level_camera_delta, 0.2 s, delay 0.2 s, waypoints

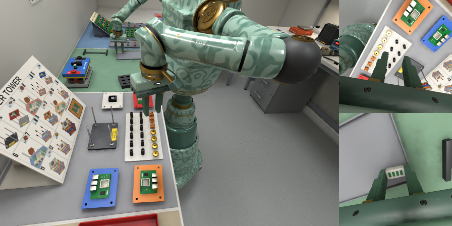R -324 601 1368, 0 100 0, -99 0 -10, 33. L -21 363 429, 0 100 1, -87 0 -49, 28. Base. Camera 1488, 6 65 76, 100 -9 0

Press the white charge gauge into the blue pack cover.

R493474485500500500490 L499500500501500500500 B500500500
